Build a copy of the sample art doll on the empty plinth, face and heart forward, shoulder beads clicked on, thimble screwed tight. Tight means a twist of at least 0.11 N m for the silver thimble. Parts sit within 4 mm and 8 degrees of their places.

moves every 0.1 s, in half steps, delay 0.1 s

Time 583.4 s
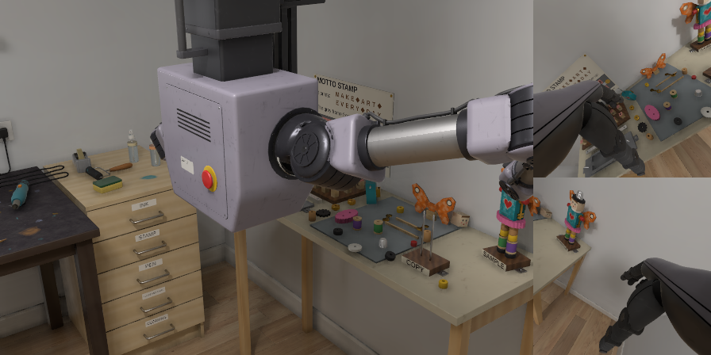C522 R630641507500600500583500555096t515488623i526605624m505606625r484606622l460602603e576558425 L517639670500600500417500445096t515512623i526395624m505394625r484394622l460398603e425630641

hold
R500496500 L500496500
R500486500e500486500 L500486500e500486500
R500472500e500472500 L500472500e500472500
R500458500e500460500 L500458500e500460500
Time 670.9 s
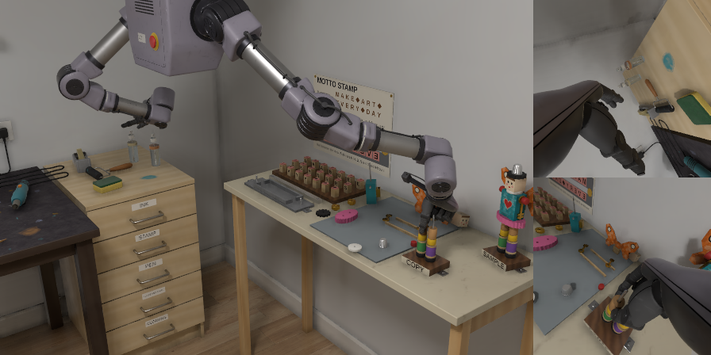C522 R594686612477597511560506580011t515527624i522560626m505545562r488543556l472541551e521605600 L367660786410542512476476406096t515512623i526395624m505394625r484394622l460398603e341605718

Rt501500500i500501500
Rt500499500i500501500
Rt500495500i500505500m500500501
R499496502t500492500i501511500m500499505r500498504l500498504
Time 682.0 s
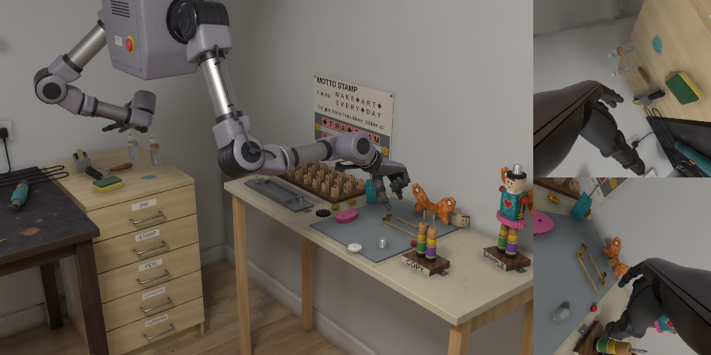C522 R578677637536591478562494579044t515506624i524586626m505543574r489540566l473538559e474626594 L352660776410542511477476406096t515512623i526395624m505394625r484394622l460398603e326605708

R468524546502460501500
R471522546502460501500
R471522546500460500500
R472522548500462500500
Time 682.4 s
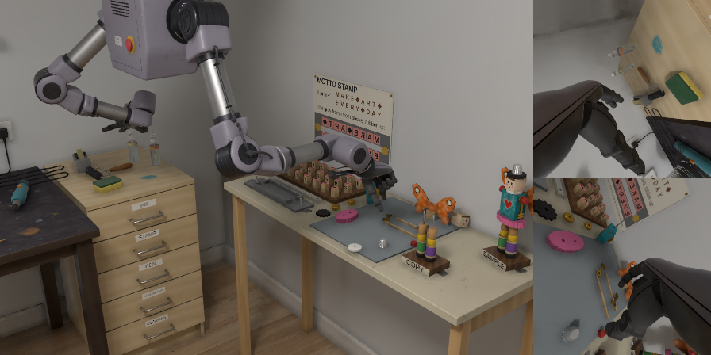C522 R571683648542590491533494594044t515506624i524586626m505543574r489540566l473538559e472628596 L353660776410542511477476406096t515512623i526395624m505394625r484394622l460398603e326605708

R470522547501460503500
R470522547501460503500
R471524550500460500500
R469526553500460500500
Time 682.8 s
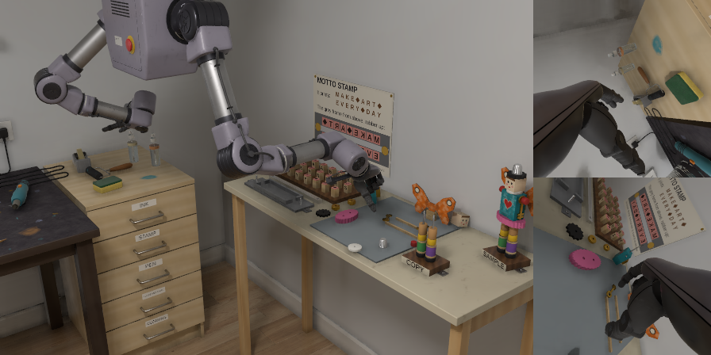C522 R564688659543590503505495600044t515506624i524586626m505543574r489540566l473538559e473630601 L353660776410542511477476406096t515512623i526395624m505394625r484394622l460398603e326605708

R469526553502460501500
R466528554501460503500
R464528560499462502500
R465528563500464500500
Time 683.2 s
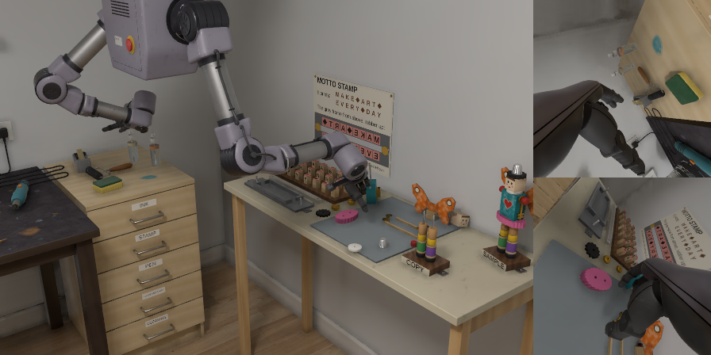C522 R558693670540591513480494598044t515506624i524586626m505543574r489540566l473538559e474631607 L353660776410542511477476406096t515512623i526395624m505394625r484394622l460398603e326605708

R466526557500472500500
R473520542500482500500
R485512526
hold
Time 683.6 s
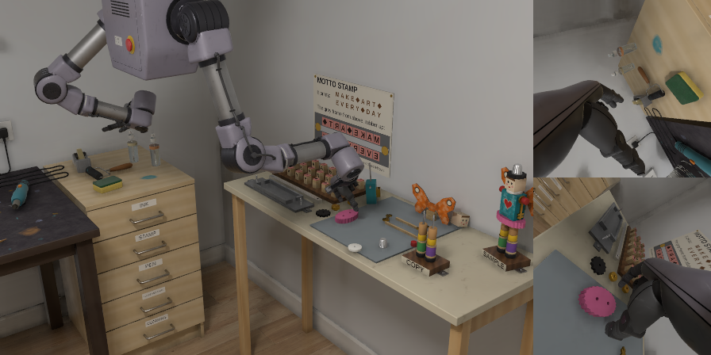C522 R552698681538590520463495593044t515506624i524586626m505543574r489540566l473538559e474634618 L352660776410542511477476406096t515512623i526395624m505394625r484394622l460398603e326605708

hold
hold
R498518499501500503500
R497534498
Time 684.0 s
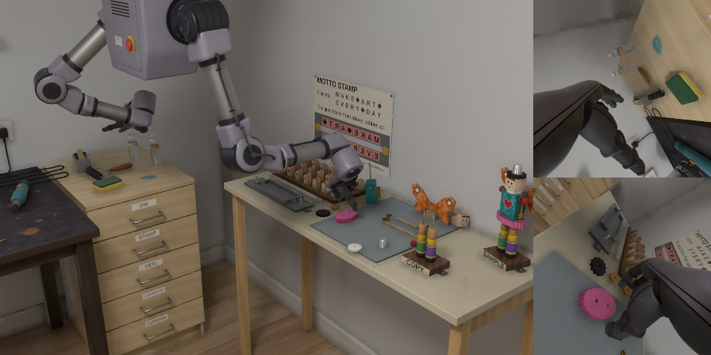C522 R552698681538590520463495593044t515506624i524586626m505543574r489540566l473538559e474634619 L352660776410542511477476406096t515512623i526395624m505394625r484394622l460398603e326605708

R498540499
R500534500
R500528500
R500522500
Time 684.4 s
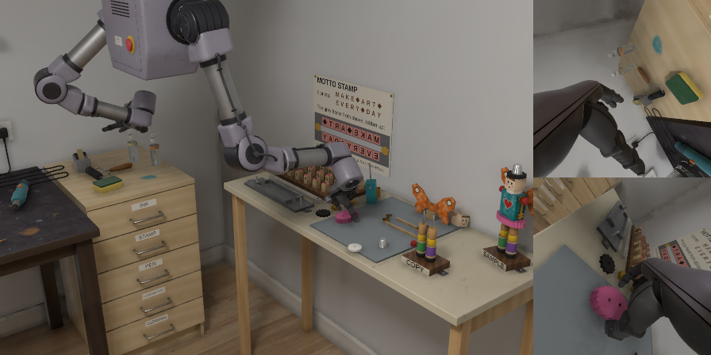C522 R552706681537591521463494593044t515506624i524586626m505543574r489540566l473538559e476634621 L353660776410542511477476406096t515512623i526395624m505394625r484394622l460398603e326605708

hold
R501504498
hold
hold
Rt501501500i500499500
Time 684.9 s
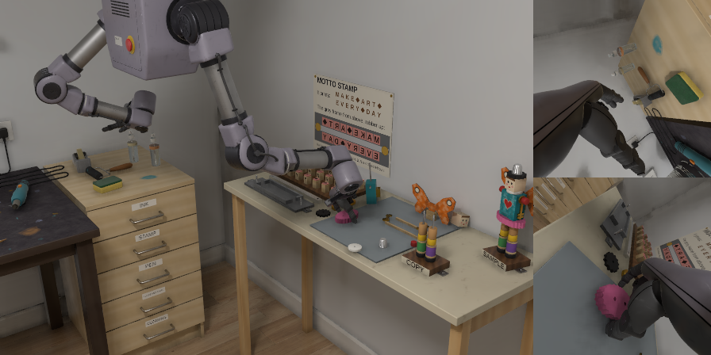C522 R552708681537591520463494593043t514507624i524586626m505543574r489540566l473538559e477634622 L353660776410542511477476406096t515512623i526395624m505394625r484394622l460398603e326605708

Rt501504500i500496500
hold
Ri500496500
Rt501503500i500496500
Rt500503500i499495500
Rt500503500i499495500
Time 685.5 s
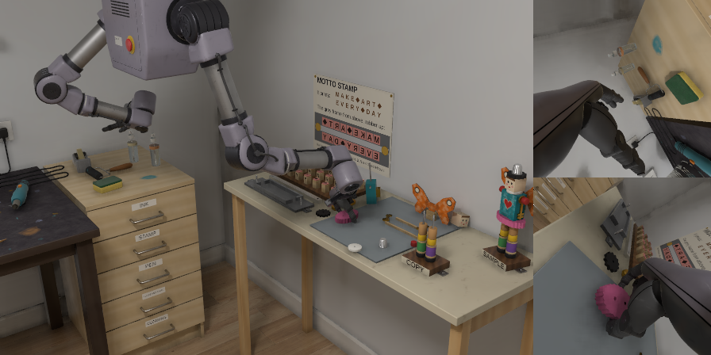C522 R552708681537591520463494593037t515510624i523580626m505543574r489540566l473538559e477634622 L353660776410542511477476406096t515512623i526395624m505394625r484394622l460398603e326605708

Rt500504500i499495500
Ri499495500
R501496498t501499500i500499500
R504476493500506500500t501510499i499489498m500500499r500500499l500500499
R512454484500514500500t501521497i498479495m500500497r500500497l500500497
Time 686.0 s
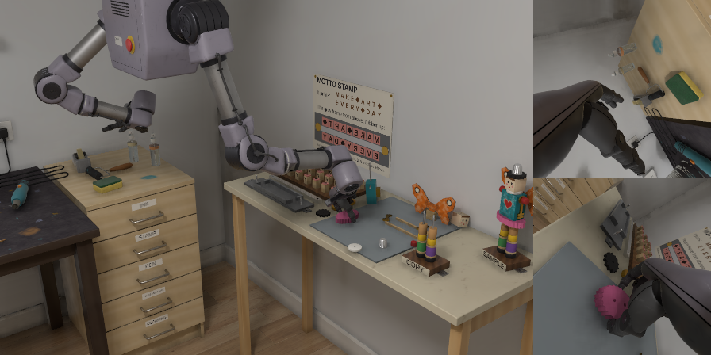C522 R552708681537591520463494593034t515511624i523577626m505543574r489540566l473538559e477634622 L352660776410542511477476406096t515512623i526395624m505394625r484394622l460398603e326605708

R521444464498524499500t502530494i498472491
R531448447500534500500i498473492m500500497r500500497l500500498
R536452440500540500500t505530494i498471491m500500497r500500497l500500498
R535456444501540498500m500500497r500500497l500500498
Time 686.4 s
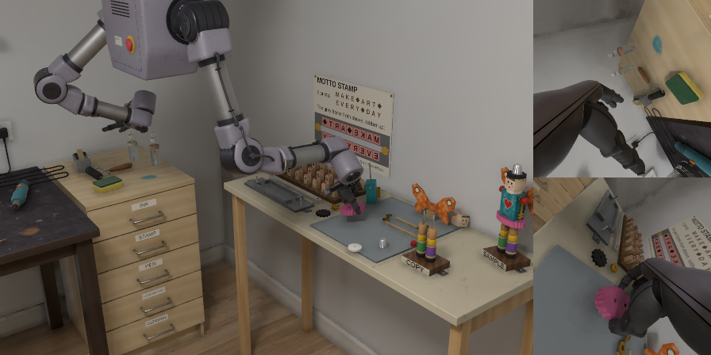C522 R556697674539591514479494598031t512513624i523575625m505544571r489540563l473538557e473633613 L352660776410542511477476406096t515512623i526395624m505394625r484394622l460398603e326605708

R532458449501540498500m500500497r500500497l500500498
R530462448500540500500
R531462451500540500500m500500497r500501497l500501498
R529464454500540500500
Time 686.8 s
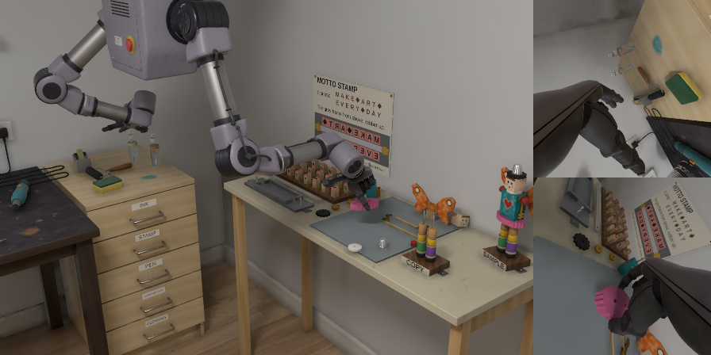C522 R563688662542591502508494600031t513513624i523575625m505544567r489540559l473538554e471631604 L352660776410542511477476406096t515512623i526395624m505394625r484394622l460398603e326605708

R529464454498542499500m500500497r500501498l500501498
R529466454498540499500
R529464454499540497500t506531493m500501498r500501499l500501498
R531464456501540498500
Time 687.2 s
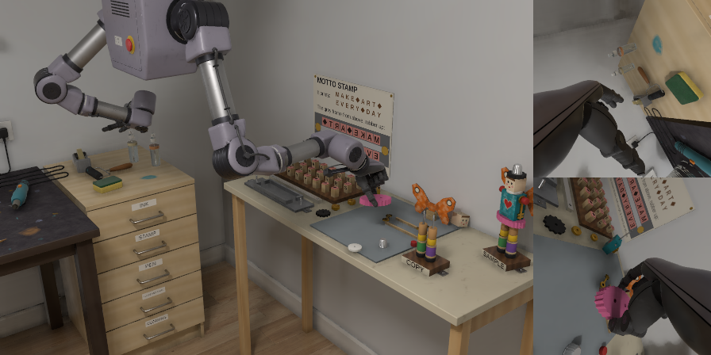C522 R569681652540591490536495593031t513513624i523575625m505544564r488541557l472539552e470629599 L352660776410542511477476406096t515512623i526395624m505394625r484394622l460398603e326605708

R529466454500542500500
R530466453498542499500
R530468453498540499500
R534470450500540500500
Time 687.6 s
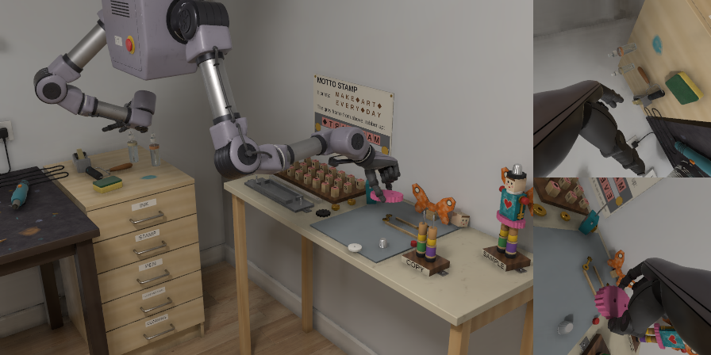C522 R575674642536591479561494579031t514514624i523575625m505545563r488542556l472540551e472628596 L353660776410542511477476406096t515512623i526395624m505394625r484394622l460398603e326605708

R537474445500540500500
R538480443498540499500
R539486437498542499500
R543492435500542500500
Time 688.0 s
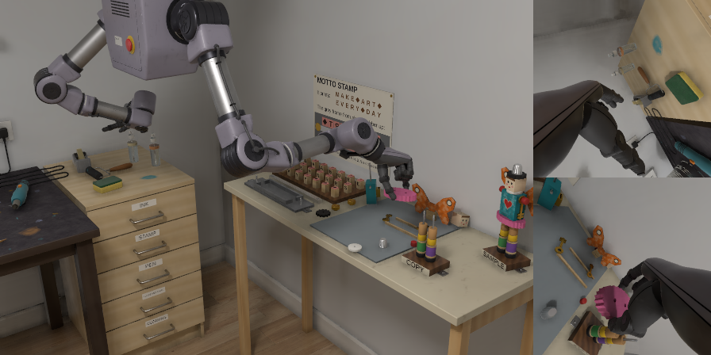C522 R582668630529591470581494558031t514514624i523575625m505545563r488542556l472540551e477625594 L352660776410542511477476406096t515512623i526395624m505394625r484394622l460398603e326605708

R546498430500540500500
R547506428497538501500
R540508436497528501500
R532508449498518499500
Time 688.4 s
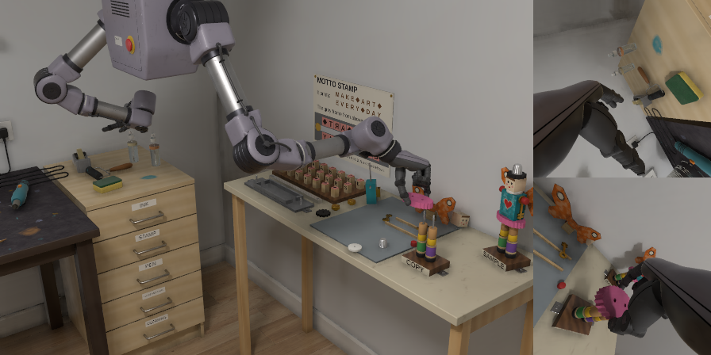C522 R591668615518591463594494532031t514514624i523575625m505545563r488542556l472540551e484623594 L352660776410542511477476406096t515512623i526395624m505394625r484394622l460398603e326605708

R517506468
R506502490500504500500
R500500500
hold
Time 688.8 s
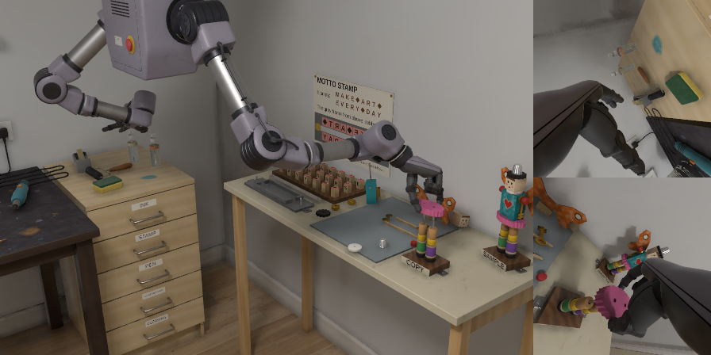C522 R595669608515591461597494524031t514514624i523575625m505545563r488542556l472540551e488621594 L352660776410542511477476406096t515512623i526395624m505394625r484394622l460398603e326605708

hold
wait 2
R499502502
hold
hold
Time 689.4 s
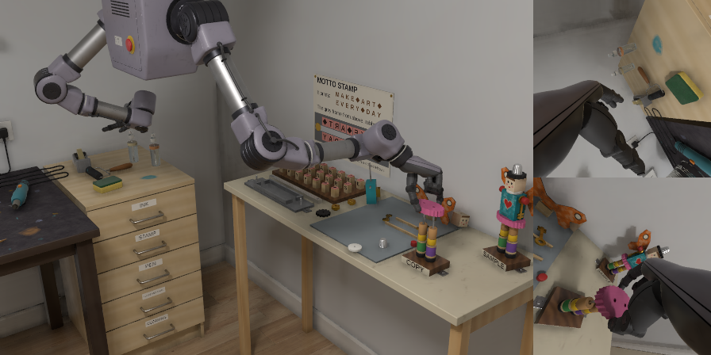C522 R595669608515591461597495524031t514514624i523575625m505545563r488542556l472540551e488621594 L353660776410542511477476406096t515512623i526395624m505394625r484394622l460398603e326605708

hold
R504500500498500499500
R506502501499500497500
R506508501
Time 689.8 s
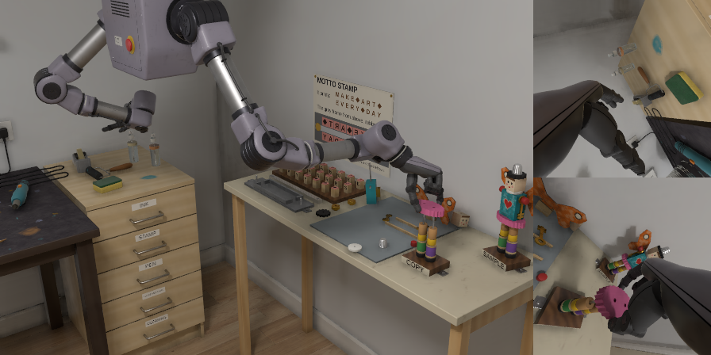C522 R595669608515590460597494524031t514514624i523575625m505545563r488542556l472540551e488622595 L352660776410542511477476406096t515512623i526395624m505394625r484394622l460398603e326605708

R500516500
R500524500
R500530500
R500534500
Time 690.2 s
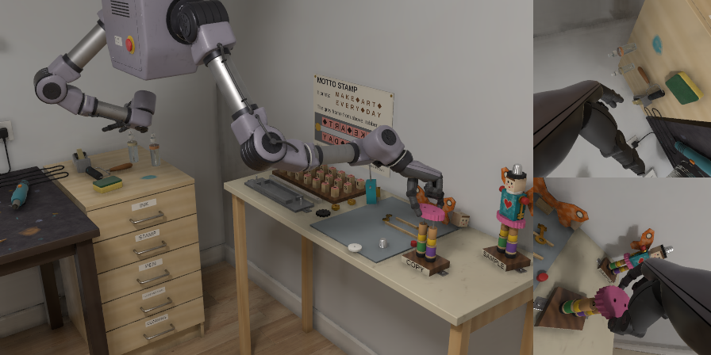C522 R596673609516591461597493524031t514514624i523575625m505545563r488542556l472540551e488622596 L352660776410542511477476406096t515512623i526395624m505394625r484394622l460398603e326605708

R500536500
R500530500
R500520500
R500508500
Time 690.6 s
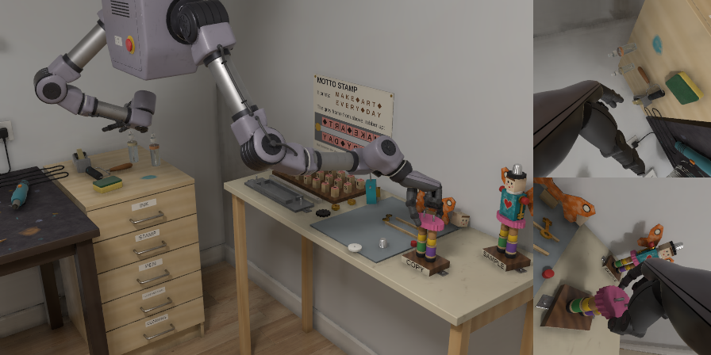C522 R596679608516590460597494524031t514514624i523575625m505545563r488542556l472540551e487624600 L352660776410542511477476406096t515512623i526395624m505394625r484394622l460398603e326605708

hold
R500502500
hold
Rt504523496i498478494r500501500
Rt501508500i499492499r500501500
Rt500499500i500501500r500499500
Rr500499500
Ri500501500
Rt501500500
Rt500497500i500502500
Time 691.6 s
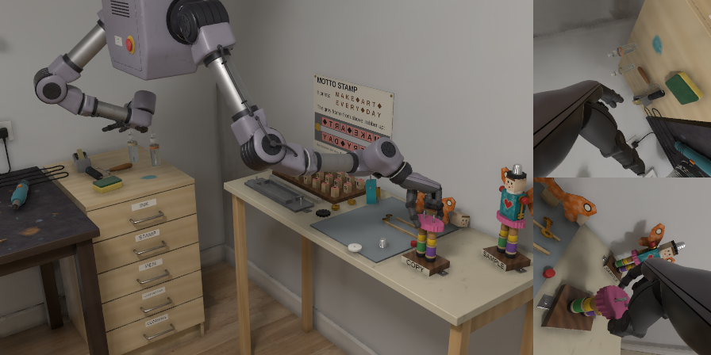C522 R596680609516591461597493524035t513511624i523577626m505545563r488542556l472540551e487624601 L353660776410542511477476406096t515512623i526395624m505394625r484394622l460398603e326605708

Rt501494500i501507500m500499503r500499503l500499502
Rt501496500i501507500m500499507r500499505l501498505
Rt501499500i500504500m500498507r500498506l501498507
R498496503t501501500m500500506r500499506l500499505
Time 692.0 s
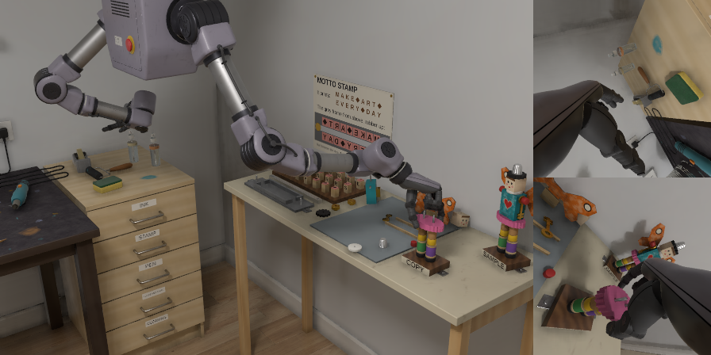C522 R596680609516591461597493524041t514507624i524583626m505544566r488541559l473539553e487624601 L352660776410542511477476406096t515512623i526395624m505394625r484394622l460398603e326605708

R495484520502502501500t501502500m500500505l500500504
R489472542504504500500r500500503
R486480575511508502500
R483500597516514505500
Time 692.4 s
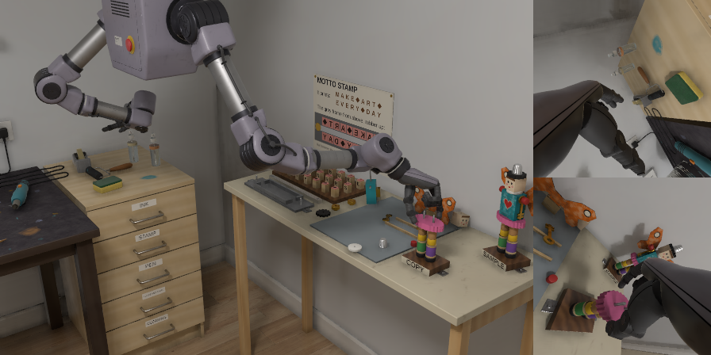C522 R594676615515591462597493522040t515509624i524584626m505543574r489540565l473538559e486626604 L353660776410542511477476406096t515512623i526395624m505394625r484394622l460398603e326605708

R482510610520516505500
R481512612521518503500
R480512609524520503500
R480512613527520502500
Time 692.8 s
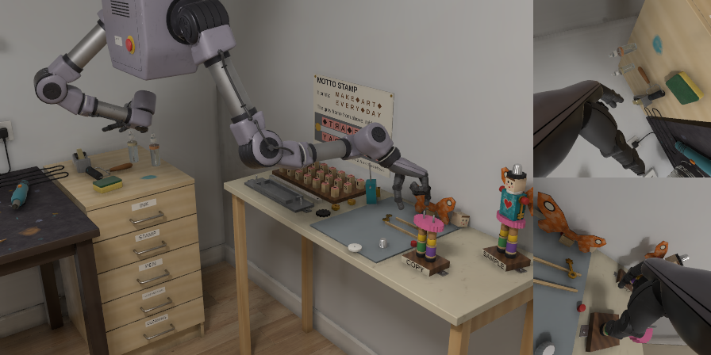C522 R591678634509596473599493511040t515509624i524584626m505543574r489540566l473538559e486630617 L353660776410542511477476406096t515512623i526395624m505394625r484394622l460398603e326605708

R481512612527520502500
R480512609527522502500
R478512608526522499500
R477512610527522497500
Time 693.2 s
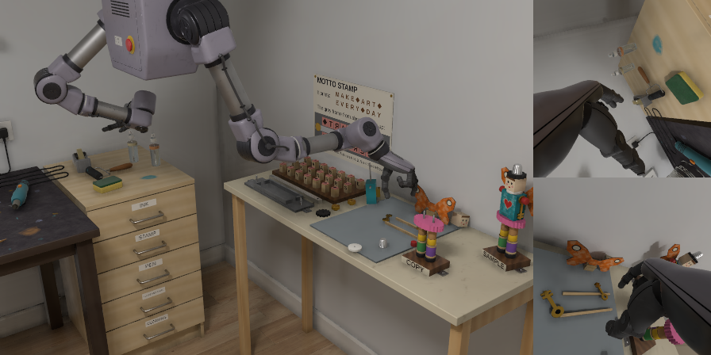C522 R586681659505599491600494494040t515509624i524584626m505543574r489540566l473538559e484632634 L353660776410542511477476406096t515512623i526395624m505394625r484394622l460398603e326605708

R478514608526520495500
R478514608526520495500
R476514611525520496500
R477512610524518495500
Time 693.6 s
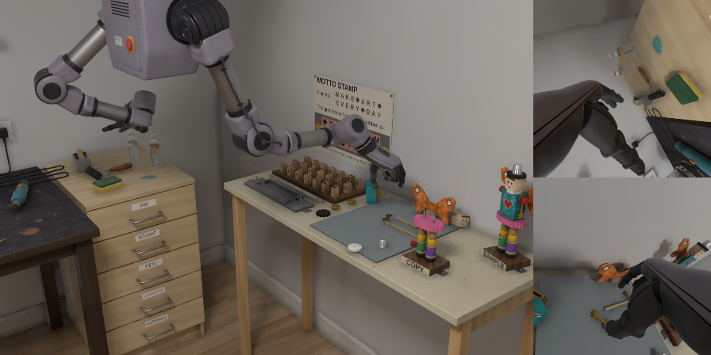C522 R582684682508599509597494478040t515509624i524584626m505543574r489540566l473538559e480631649 L353660776410542511477476406096t515512623i526395624m505394625r484394622l460398603e326605708

R477512610520516493500
R478514605517516494500
R482510585512510495500
R490506561509506496500
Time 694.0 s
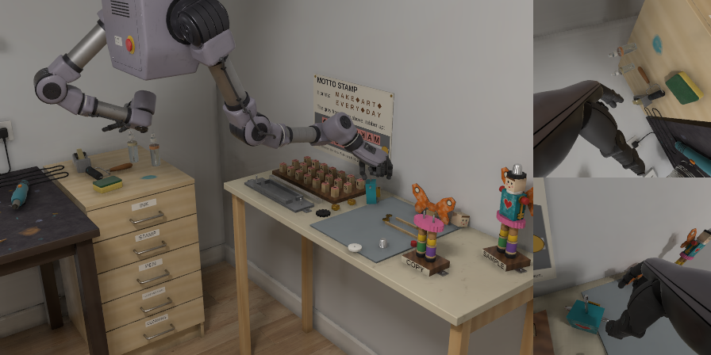C522 R577686706514597522593494465040t515509624i524584626m505543574r489540566l473538559e478627663 L352660776410542511477476406096t515512623i526395624m505394625r484394622l460398603e326605708

R492504533
R496502511
hold
hold
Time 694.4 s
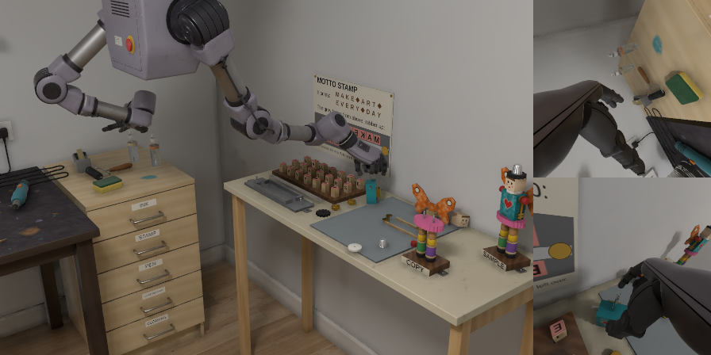C522 R576687714516595525592494462040t515509624i524584626m505543574r489540566l473538559e479625668 L352660776410542511477476406096t515512623i526395624m505394625r484394622l460398603e326605708

Rt500501500i500498500
Rt500504500i500495500
hold
R500504500t500504500i500495500
R500518500
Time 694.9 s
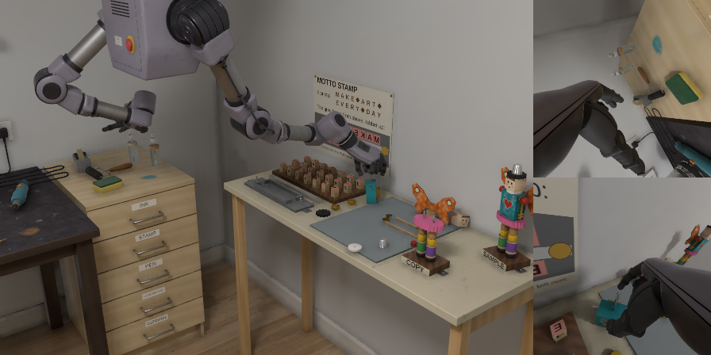C522 R576687714516595525592494462035t515512624i523580626m505543574r489540566l473538559e479625668 L352660776410542511477476406096t515512623i526395624m505394625r484394622l460398603e326605708

R500532500t500503500
R501538498t500499500
R500534500502500501500t500506500i499492499m500500499r500500499l500500499
R500530500t500501500i500499500m500501500r500500501l500500501
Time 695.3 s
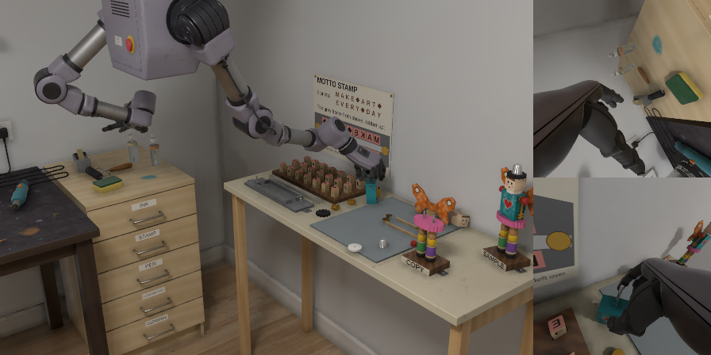C522 R576692714516595525592494462031t515514624i523577626m505543574r489540566l473538559e481624668 L352660776410542511477476406096t515512623i526395624m505394625r484394622l460398603e326605708

R500520500t500503500i500498500r500500501l500500501
R501510498t499500500i500504500m500500501
hold
Ri500502500
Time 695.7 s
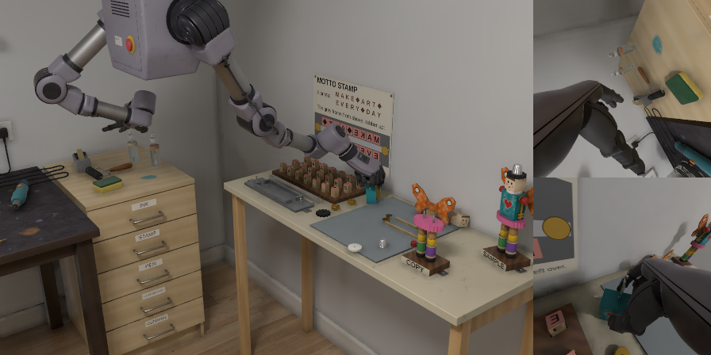C522 R576697714516595526592495462027t515517624i523574625m505544574r489540567l473538560e483623668 L353660776410542511477476406096t515512623i526395624m505394625r484394622l460398603e326605708

hold
Rt500502500i500499500
Rt501505500i500496500
hold
Rt500504500i499496500
Rt500504500i500496500
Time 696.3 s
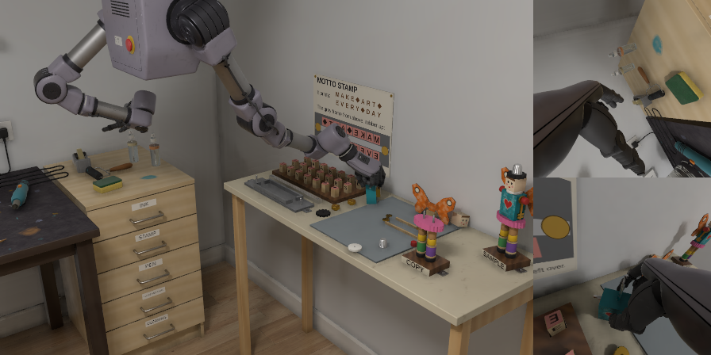C522 R576697714516595526592495462022t515521624i523573625m505543574r489540567l473538560e483623668 L352660776410542511477476406096t515512623i526395624m505394625r484394622l460398603e326605708

Ri500496500
Rt500504500i500496500
Rt500504500i500496500
Rt500499500i500496500
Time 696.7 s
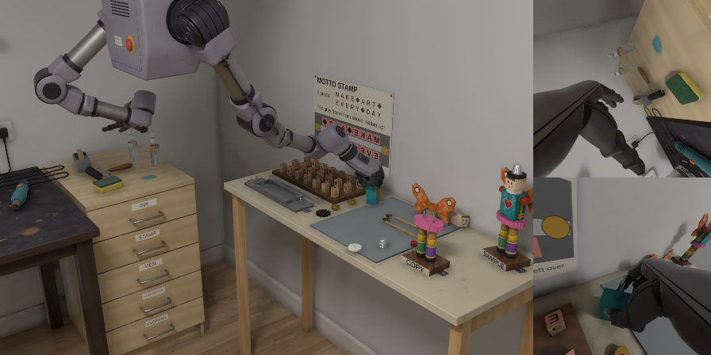C522 R576697714516595526592495462017t515524624i522568625m505543574r489540567l473538560e483623668 L352660776410542511477476406096t515512623i526395624m505394625r484394622l460398603e326605708

Rt501505499i500496499r500500499l500500499
R501498498t501515496i499488496m500500497r500500497l500500497
R501478491500496500500t502524493i498480493
R504454477499494502500t502524492i498479492m500500497r500500497l500500497
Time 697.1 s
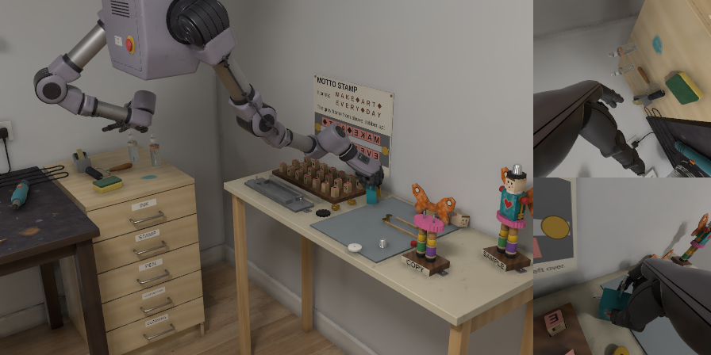C522 R576697714516595526592495462015t514525624i522567625m505543573r489540565l473538558e483623668 L352660776410542511477476406096t515512623i526395624m505394625r484394622l460398603e326605708

R512448444501490503500t504524493i498478492m500500497r500500497l500500498
R520450412502484501500i498477492m500500497r500500497l500500498
R521456394502480501500t506523493m500500497r500500497l500500498
R520456396503478502500m500500497r500500497l500500498
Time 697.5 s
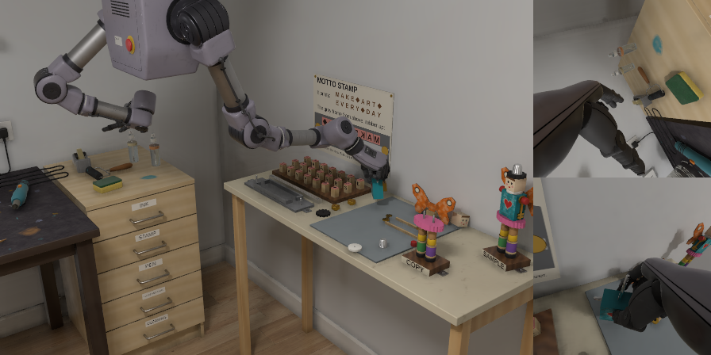C522 R579685697511595528596497472013t512527624i522566625m505543568r489540560l473538555e477631654 L352660776410542511477476406096t515512623i526395624m505394625r484394622l460398603e326605708

R522456399502476504500
R524454393502474504500t506523493i498477491m500500497r500501498l500501498
R522454395502472504500
R521456397502472504500
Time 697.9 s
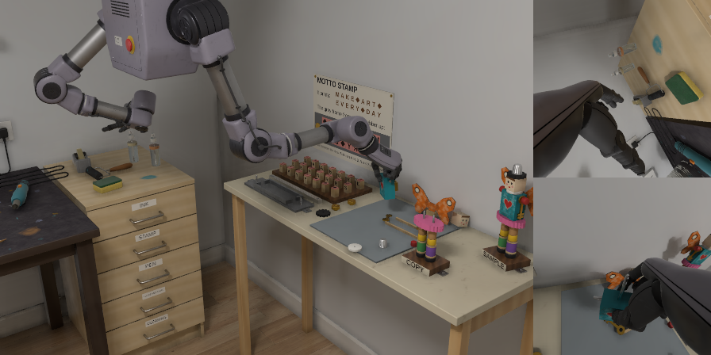C522 R582677679505595532599499488014t513527624i522566625m505544565r488540558l473538553e479633638 L352660776410542511477476406096t515512623i526395624m505394625r484394622l460398603e326605708

R523456398502474504500m500501498r500501498l500501498
R523456398502474504500
R522456395502472504500
R521456394504472505500m500501499r500502499l500501500
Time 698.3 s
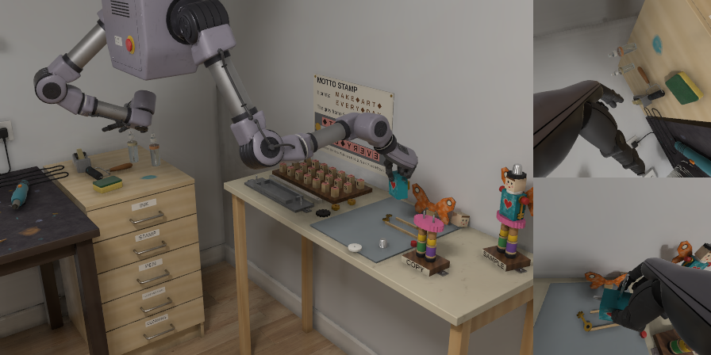C522 R586668657496594533600501508014t514526624i522566625m505544563r488542556l472540551e486629612 L352660776410542511477476406096t515512623i526395624m505394625r484394622l460398603e326605708

R522456395503474506500
R524456393501476505500
R525462391501478505500
R525470391502478504500
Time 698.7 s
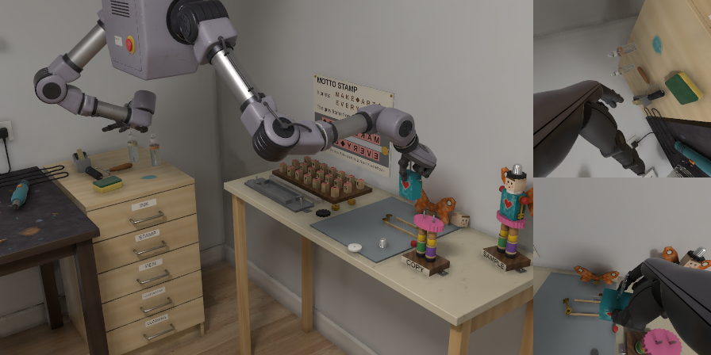C522 R590659636487594532596504527014t514526624i522566625m505545562r488543555l472540551e495612587 L352660776410543511477476406096t515512623i526395624m505394625r484394622l460398603e326605708

R525482391502480504500
R522494395502482504500
R517504412501488503500
R512506437500492500500
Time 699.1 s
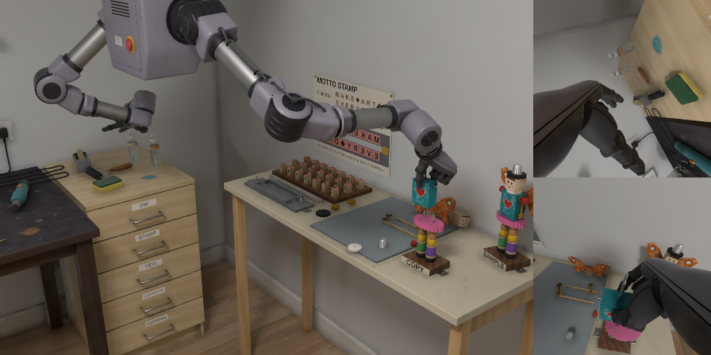C522 R594656613480593531591506540015t514526624i522566625m505545562r488543555l472540551e502597576 L352660776410542511477476406096t515512623i526395624m505394625r484394622l460398603e326605708

R505506468
Rt506523493
hold
hold
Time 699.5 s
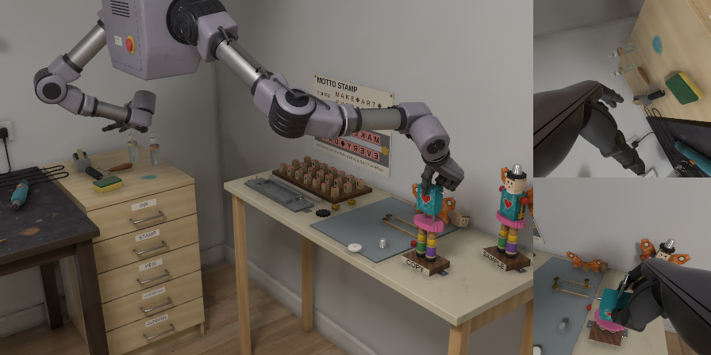C522 R595657607479593531590506542015t514526624i522566625m505545562r488543555l472540551e504595577 L352660776410542511477476406096t515512623i526395624m505394625r484394622l460398603e326605708

R503502499499508502500
R503504499501514503500
R503512499502510501500
R500518500
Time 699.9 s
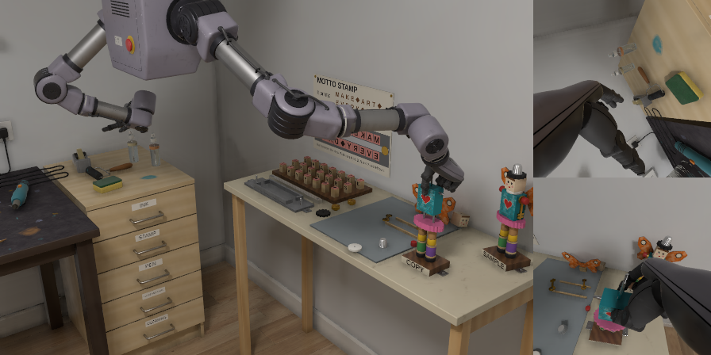C522 R596658607480593532593507537015t515526624i522566625m505545562r488543555l472540551e504595576 L352660776410542511477476406096t515512623i526395624m505394625r484394622l460398603e326605708

R502522501
R500524500
R500524500
R500520500
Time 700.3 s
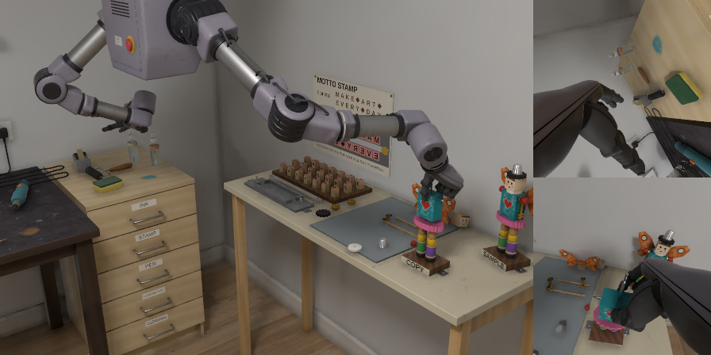C522 R596663607481593533593507536015t515526624i522566625m505545562r488543555l472540551e504598579 L353660776410542511477476406096t515512623i526395624m505394625r484394622l460398603e326605708

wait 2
R500502500
hold
Rt504520494i498481493
Rt504517496i498485496m500500501
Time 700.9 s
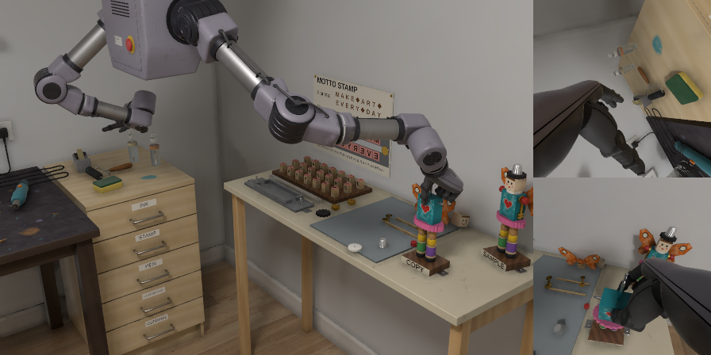C522 R596665607481593532593507536015t515526624i522566625m505545563r488543555l472540551e504599580 L353660776410542511477476406096t515512623i526395624m505394625r484394622l460398603e326605708

Rt503500502i500505503m500499503r500499502
Rt501478502i502526502m500499506r500498505l500499502
Rt500468500i503534499m500498508r500498506l501498505
Rt499467497i503526498m500499508r500497507l500499506
Rt499480496i501514497r500499506l500499505
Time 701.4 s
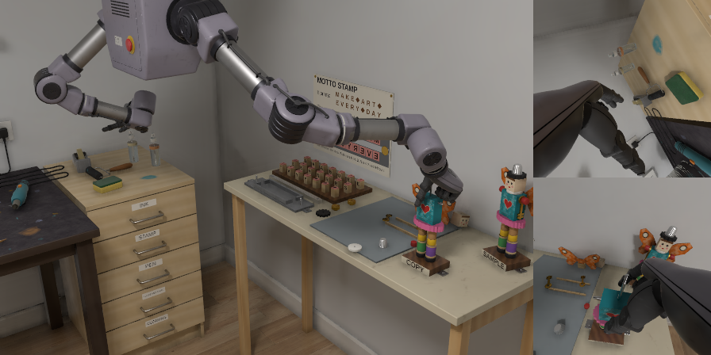C522 R596665607481593532593507536053t516501626i525595627m505543570r488541561l473539554e504599580 L352660776410542511477476406096t515512623i526395624m505394625r484394622l460398603e326605708

Ri501506498m500500503l500499504
Rr500500502
Rt500499500
hold
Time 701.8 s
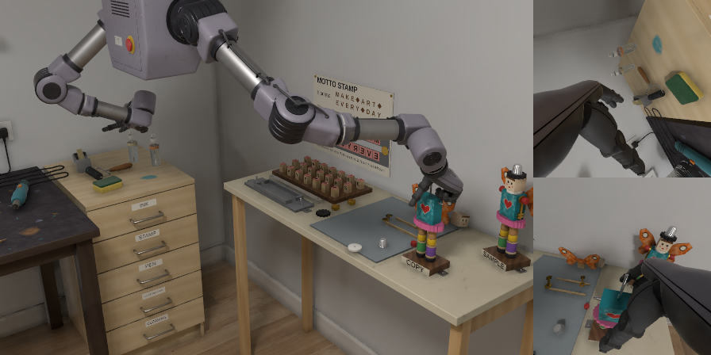C522 R596665607481593532593507536069t515488623i525600626m505543574r489540566l473538559e504599580 L352660776410542511477476406096t515512623i526395624m505394625r484394622l460398603e326605708

hold
hold
R505474491t500502501i500501500
R509446484t500505502i500498500
